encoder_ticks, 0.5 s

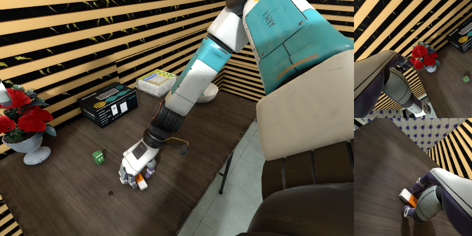R joints -48 125 5 118 7 10 54, 395 -259 16, 10 -3 -99, 26 97 0, 33, tips 15 24 121, 21 72 123, 4 72 123, -12 73 119, -27 73 108. L joints 92 2 -57 93 46 -115 68, 534 -100 353, 0 0 -100, -100 0 0, 93, tips 15 10 122, 21 -103 119, 4 -105 123, -13 -106 119, -28 -102 98. Torso joints 334. Camera 114 -69 503, 47 -63 -62, -80 -60 0
1502,3470,2109,3394,2124,2161,2664,33,15,24,121,21,72,123,4,72,123,-12,73,119,-27,73,108,3098,2069,1396,3102,2572,739,2825,93,15,10,122,21,-103,119,4,-105,123,-13,-106,119,-28,-102,98,334

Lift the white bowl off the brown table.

1658,3489,2007,3435,2136,2200,2695,37,15,22,122,21,74,123,4,74,123,-12,75,119,-27,76,108,3114,2112,1319,3153,2651,848,2813,80,15,-1,122,21,-94,122,4,-94,123,-12,-94,120,-28,-94,102,333
